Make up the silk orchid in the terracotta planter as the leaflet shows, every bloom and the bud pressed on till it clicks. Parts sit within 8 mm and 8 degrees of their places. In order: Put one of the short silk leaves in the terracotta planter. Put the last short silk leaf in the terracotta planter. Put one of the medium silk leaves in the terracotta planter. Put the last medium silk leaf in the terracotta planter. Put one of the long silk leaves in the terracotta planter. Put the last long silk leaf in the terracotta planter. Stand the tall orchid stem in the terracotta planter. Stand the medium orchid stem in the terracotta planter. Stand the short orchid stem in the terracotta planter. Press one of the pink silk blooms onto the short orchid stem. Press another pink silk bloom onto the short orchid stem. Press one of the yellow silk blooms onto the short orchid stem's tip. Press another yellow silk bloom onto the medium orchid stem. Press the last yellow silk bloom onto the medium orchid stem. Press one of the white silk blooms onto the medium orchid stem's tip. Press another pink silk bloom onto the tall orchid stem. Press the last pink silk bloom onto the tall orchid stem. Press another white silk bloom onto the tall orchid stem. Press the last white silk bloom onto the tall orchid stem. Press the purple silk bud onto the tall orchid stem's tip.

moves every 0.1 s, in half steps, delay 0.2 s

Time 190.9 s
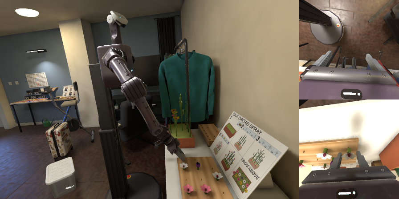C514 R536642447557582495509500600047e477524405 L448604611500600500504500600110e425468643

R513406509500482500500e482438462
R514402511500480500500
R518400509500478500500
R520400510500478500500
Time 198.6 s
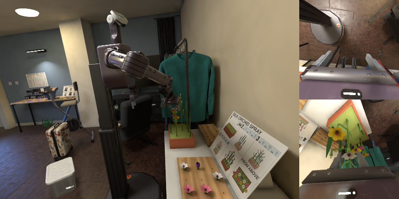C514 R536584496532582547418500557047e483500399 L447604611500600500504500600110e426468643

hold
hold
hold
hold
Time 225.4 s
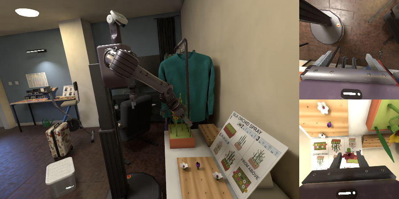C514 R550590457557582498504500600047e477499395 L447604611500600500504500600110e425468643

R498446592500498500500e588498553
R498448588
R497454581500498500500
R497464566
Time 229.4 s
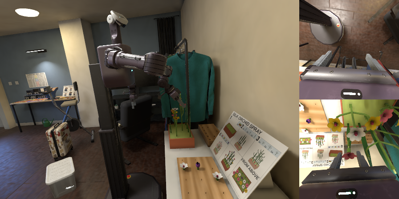C514 R549576489558582499501500600047e504502416 L447604611500600500504500600110e425468643

R497504499
hold
hold
hold
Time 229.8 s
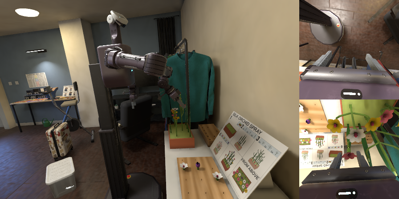C514 R549577489558582499501500600047e504502416 L447604611500600500504500600110e425468643

R497506495
R497514490
R496518487e491498491
R494518487
R496522491501498502500
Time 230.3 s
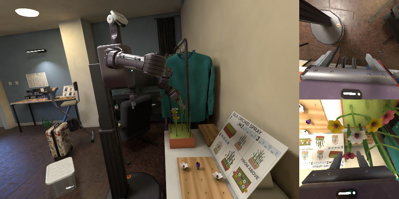C514 R549579487558581499501500600047e502502414 L447604611500600500504500600110e425468643

R496522495
hold
hold
R496506506
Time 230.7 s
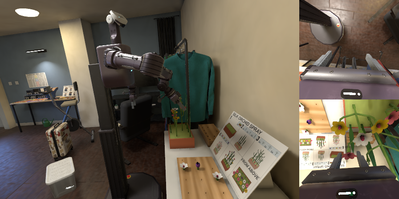C514 R549580485559581500501499600047e500502412 L447604611500600500504500600110e425468643

R496494511
R498486510
R498484505
R496486500
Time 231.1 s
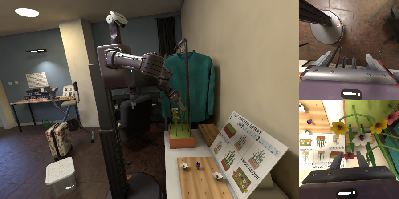C514 R549579487558582500501500600047e502502414 L448604611500600500504500600110e425468643

hold
hold
hold
hold
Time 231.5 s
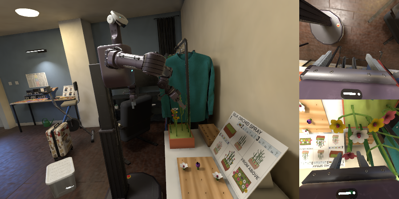C514 R549577487558582500501500600047e502502414 L447604611500600500504500600110e425468643

R499502498
R497506499
R497506499
R497504499500500500510
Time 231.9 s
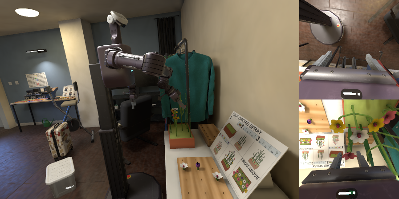C514 R549578487557582500501500600047e502502414 L448604611500600500504500600110e425468643

R497500499500500500508
hold
hold
hold
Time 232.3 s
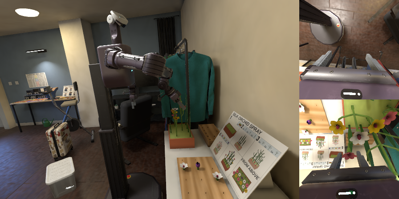C514 R549579487557582499501500600047e502502414 L447604611500600500504500600110e425468643

hold
hold
hold
hold
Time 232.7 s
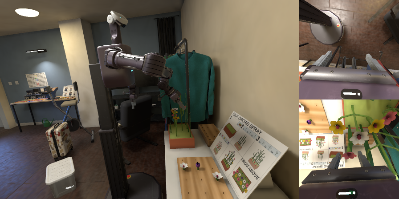C514 R549579487557582499501500600055e502502414 L447604611500600500504500600110e425468643

R488484497
R478470495
R474466488
R474470475501498502500
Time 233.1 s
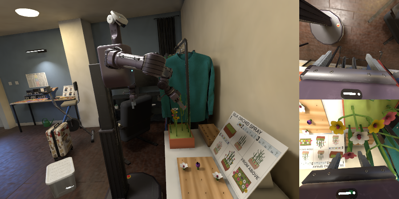C514 R547576487557582500501500600055e502501414 L448604611500600500504500600110e425468643

R479482448500492504500
R487498422500488504503e406476421
R490512407500488504500e386476420
R492522402500488504500
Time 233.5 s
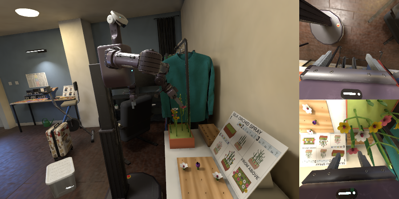C514 R543572479556583502497500600055e490497402 L448604611500600500504500600110e425468643

R493532403500490504500
R495540407500490504500
R493546412500492504500
R491554418499496503500
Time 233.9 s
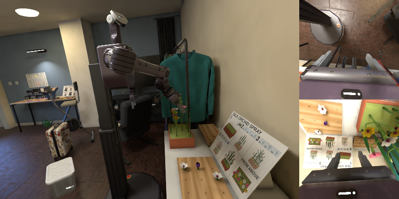C514 R542579455552585507488500599058e465494391 L447604611500600500504500600110e425468643

R486564425
R478574433500502500500
R471580445501508497500
R467584456500510496500
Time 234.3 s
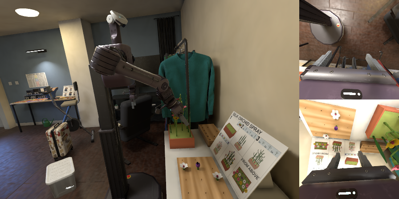C514 R539593438550586507486500599058e456494389 L447604611500600500504500600110e425468643

R465588468500512496500
R464588477500516496500
R464582486499516494500e531534509
R467576492501514493500e535536512
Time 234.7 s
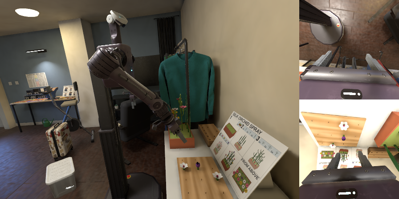C514 R533611430553585503494500600058e457499390 L447604611500600500504500600110e425468643

R474566493502514495500
R478562495500512496500
R491560495498510496500
R505560496499506498500
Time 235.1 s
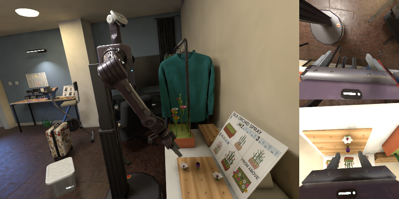C514 R527627428556583497505500600058e464508393 L448604611500600500504500600110e425468643

R513544498
R511526499500502500500
R506510499
hold
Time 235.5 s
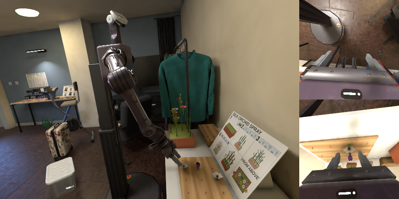C514 R528639427557582495509500600058e469515397 L448604611500600500504500600110e425468643

R497498499
hold
hold
hold
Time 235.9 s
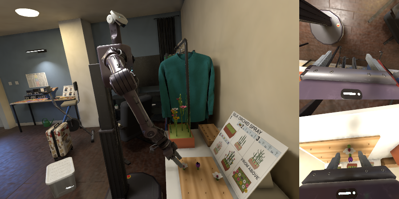C514 R529639427557582494510500600058e470516397 L447604611500600500504500600110e425468643

hold
hold
hold
R499500503
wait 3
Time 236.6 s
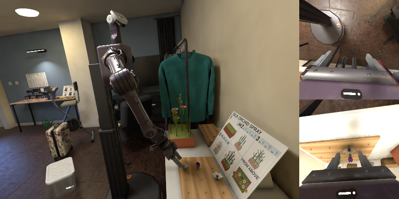C514 R529640427557582494510500600058e470516397 L447604611500600500504500600110e425468643

R497498499
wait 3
R506508499
R513520498
R515526499
R517524498
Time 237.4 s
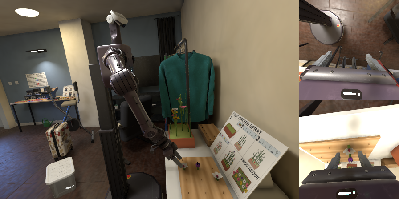C514 R530641427557582494510500600058e471518399 L447604611500600500504500600110e425468643

R515520499
R508514498
R502506499
Re508500503
